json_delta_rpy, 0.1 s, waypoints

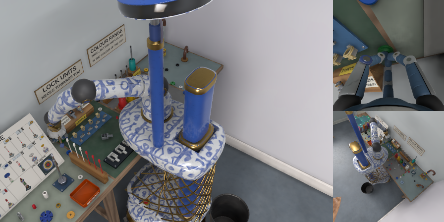R 482 308 22, 31 -15 -94, 81 55 18, 0, tips 0 -9 147, 3 2 144, -9 5 147. Base. Camera -625 876 1376, 40 -56 -72, -81 -58 0

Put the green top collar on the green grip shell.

{"arm": {"position": {"x": -12.6, "y": 8.3, "z": -1.1}, "rotation": {"roll": 0.1, "pitch": 0.1, "yaw": 0.1}, "thumb": {"thumb_x": 0.0, "thumb_y": 0.5, "thumb_z": 0.1}, "index": {"index_x": 4.0, "index_y": -0.1, "index_z": 2.1}, "middle": {"middle_x": 2.6, "middle_y": -0.4, "middle_z": -1.0}}}
